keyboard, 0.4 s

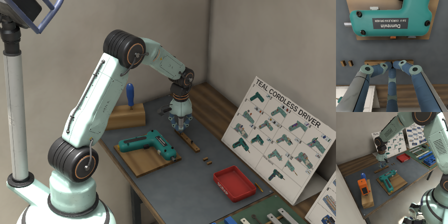R 50 1193 1501, 1 100 1, -1 -1 100, 5, tips 0 -9 146, 10 6 148, -8 6 147. Base. Camera 1263, 0 59 80, 100 0 0

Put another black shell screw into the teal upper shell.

> a106 r17 s14 x5
